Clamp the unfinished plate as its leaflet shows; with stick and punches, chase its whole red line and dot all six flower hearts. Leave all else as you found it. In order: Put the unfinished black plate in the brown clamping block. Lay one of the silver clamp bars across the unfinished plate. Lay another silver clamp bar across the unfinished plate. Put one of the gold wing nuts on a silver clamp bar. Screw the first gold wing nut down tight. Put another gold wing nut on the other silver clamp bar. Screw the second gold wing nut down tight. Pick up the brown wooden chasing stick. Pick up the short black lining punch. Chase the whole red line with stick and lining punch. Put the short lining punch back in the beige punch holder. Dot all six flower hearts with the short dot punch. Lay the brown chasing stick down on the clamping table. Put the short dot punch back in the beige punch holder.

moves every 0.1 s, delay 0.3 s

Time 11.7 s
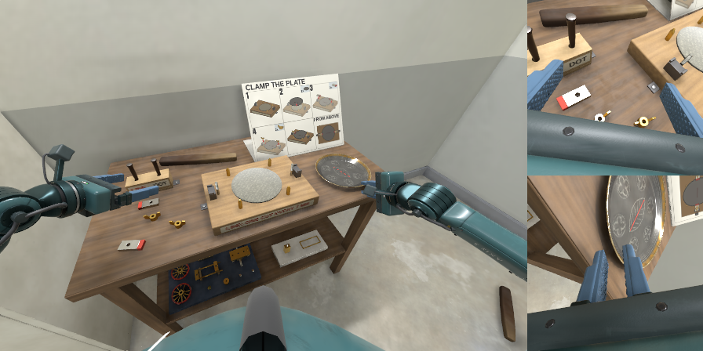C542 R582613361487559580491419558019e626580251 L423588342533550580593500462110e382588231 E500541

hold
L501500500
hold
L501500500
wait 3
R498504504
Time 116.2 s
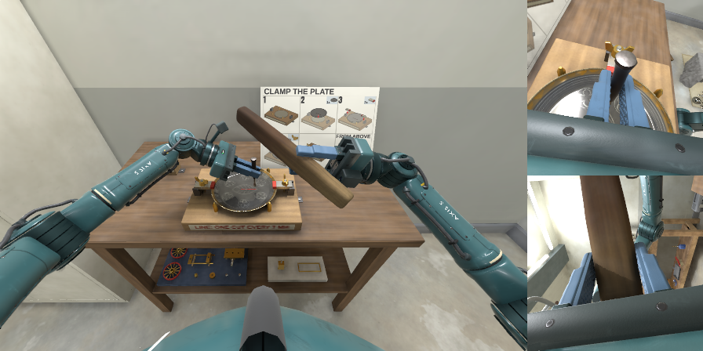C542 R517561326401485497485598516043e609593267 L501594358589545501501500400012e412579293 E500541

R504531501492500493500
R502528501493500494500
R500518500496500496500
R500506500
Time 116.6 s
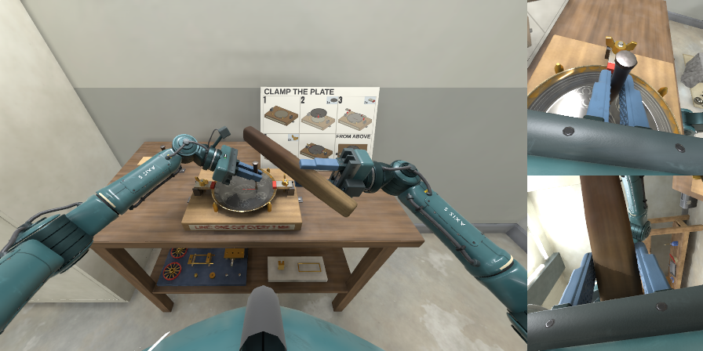C542 R520572327400494498494600507043e612592264 L501596358589545501501501400012e413580293 E500541

R500500500500500500500
hold
hold
hold
R500475502506500506500 L500506500
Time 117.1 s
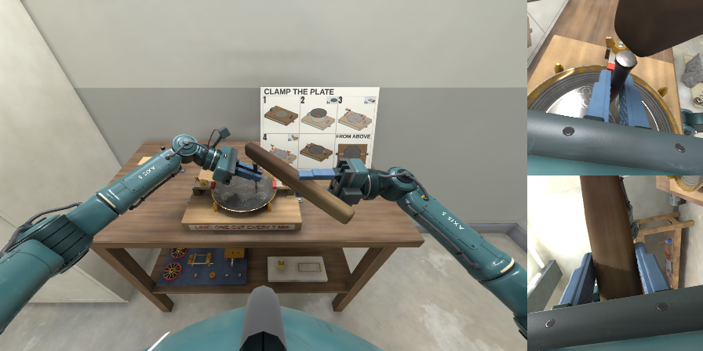C542 R520576327400497498497600503043e612592263 L501596358589545501501501400012e413580293 E500541

R500451504511500511500 L500507500
R501443503513500512500
R501453502511500511500
R500472501507500507500
R499502501499500500500
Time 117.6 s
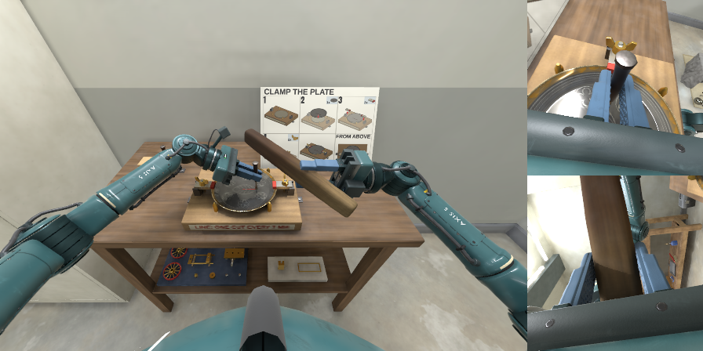C542 R520564328401488498488598513043e610592267 L501596358590544501501501400012e413580293 E500541

R499574502482500484500
R501622502471500474500
R501533501492500494500 L500503500
R500410500522500519500 L499499500
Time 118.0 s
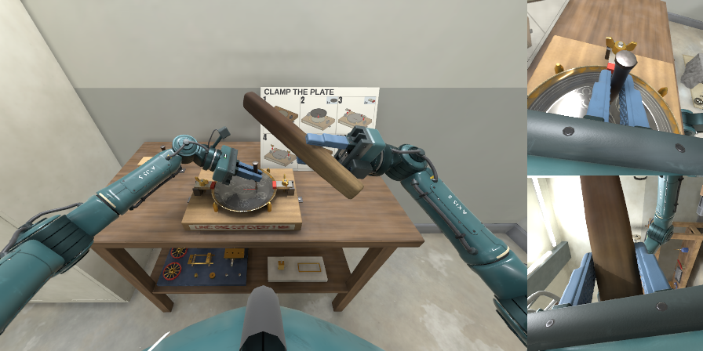C542 R520558328401484497484597517043e611591267 L501596358590544501501501400012e413580293 E500541

R497397498523501519500 L496497499
R496454496511500510500 L494497499
R497492499 L496503500
R499511500497500498500e498503497 L498509500
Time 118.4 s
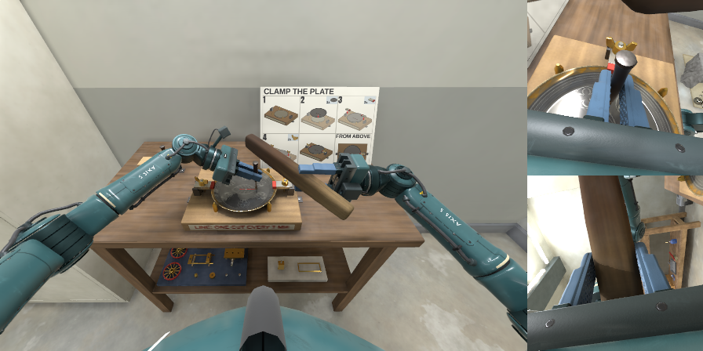C542 R520558328401485497485597517044e610591268 L501596358589545501501500400012e412580293 E500541

R499576501482500484500
R500622502471500474500
R501534501492500494500 L500503500
R500408500522500519500 L499499500
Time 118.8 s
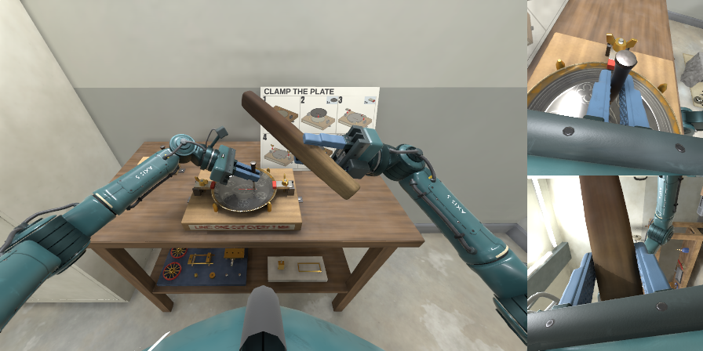C542 R519558328401485497484597517044e610592267 L499596358590544501501501400012e412580293 E500541

R497398498522501518500 L497497500
R496454496511500509500 L495497500
R497493499 L496503500
R498511501498500499500 L498508500
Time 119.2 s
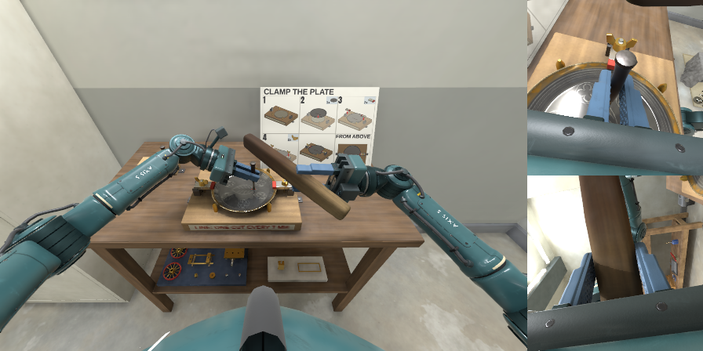C542 R519558328401485497485597517044e609591269 L499596358589545501501500400012e411580292 E500541

R498576502482500484500 L499508500
R500622501471500474500 L500506500
R502535500492500494500 L500503500
R500409500522500520500e488504513 L499499500
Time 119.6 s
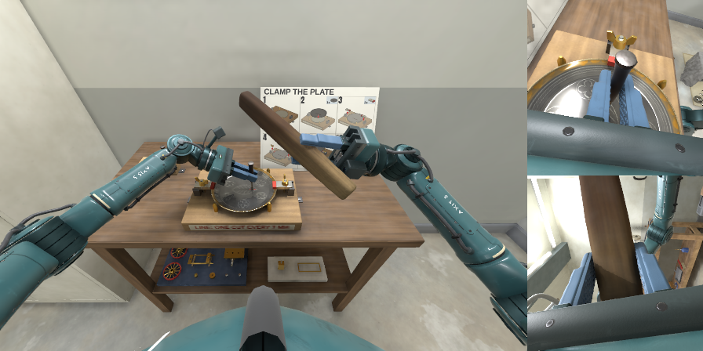C542 R517558328401484497484597517043e610592268 L498596358590544501501501400012e411580292 E500541

R497398499522501518500e488498520 L497497500
R496455496511500509500e491501510 L494497500
R497493499e495503501 L496502500
R498511500497500498500e500502497 L498509500
